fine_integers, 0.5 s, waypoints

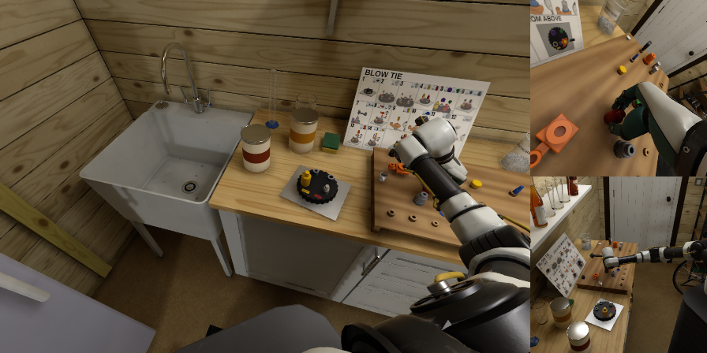R 315 -695 986, 0 0 -100, -43 -90 0, 26, tips 15 24 125, 24 63 126, 6 66 126, -10 40 66, -21 39 59. Base. Head -21 48. Camera 64 -35 1548, 62 -24 -75, -36 -93 0
31541,-69458,98573,-30644,6868,16,2562,1463,2394,12463,2379,6347,12573,639,6565,12557,-989,4032,6578,-2110,3937,5905,0,0,0,-3674,8392

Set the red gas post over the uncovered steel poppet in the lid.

31538,-69475,100664,-30643,6870,27,831,1583,3694,12190,2265,5960,12392,639,5976,12362,-985,4027,6061,-2032,4045,5514,7,7,6,-3674,8392
